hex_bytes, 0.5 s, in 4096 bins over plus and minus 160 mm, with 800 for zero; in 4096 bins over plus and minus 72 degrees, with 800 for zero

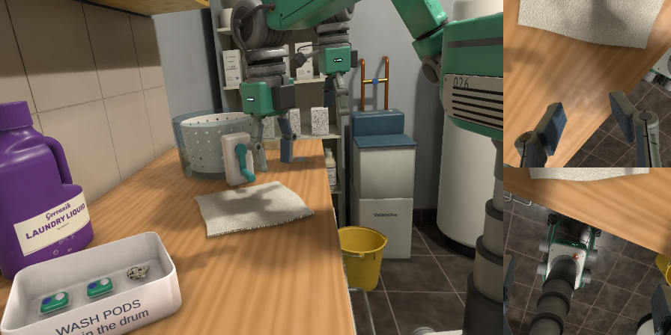R 174 125 760, 0 100 0, -2 0 100, 116. L 22 166 557, 1 100 -1, 79 0 62, 46. Base. Camera 1215, -3 30 95, 100 10 0

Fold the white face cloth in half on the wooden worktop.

80380D802800800800000B778C7B5D7FB7FC9FA9B2800800800
